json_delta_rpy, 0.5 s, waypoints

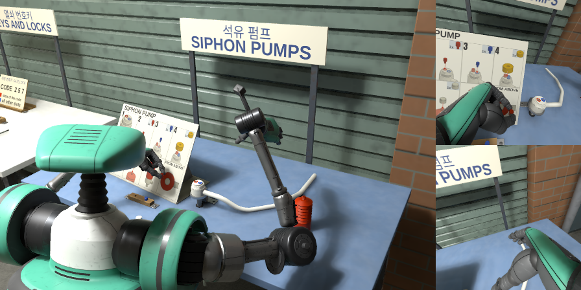R 591 -251 258, 50 50 -71, 70 -71 -1, 96, tips 15 -12 123, 21 106 124, 4 106 125, -13 107 122, -28 104 102. L 531 57 118, -4 -69 -72, -100 5 1, 2, tips 15 -34 124, 16 -58 125, 7 -44 68, -10 -42 60, -21 -40 54. Base. Camera -512 -525 786, 85 30 -44, 32 -95 -4

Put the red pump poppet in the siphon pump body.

{"right": {"position": {"x": -0.1, "y": 0.1, "z": 0.3}, "rotation": {"roll": 0.0, "pitch": 0.0, "yaw": 0.1}}, "left": {"position": {"x": 15.4, "y": -80.7, "z": 12.4}, "rotation": {"roll": 0.0, "pitch": -0.4, "yaw": 6.9}, "grip": 0.00, "thumb": {"thumb_x": -0.3, "thumb_y": -3.7, "thumb_z": -0.9}, "index": {"index_x": 0.1, "index_y": 3.2, "index_z": -1.0}, "middle": {"middle_x": -0.1, "middle_y": 0.3, "middle_z": -0.4}, "ring": {"ring_x": -0.2, "ring_y": 0.0, "ring_z": 0.0}, "little": {"little_x": 0.5, "little_y": 0.0, "little_z": 0.1}}, "base": {"forward": 0.0, "left": -0.1, "turn_left": 0.0}}
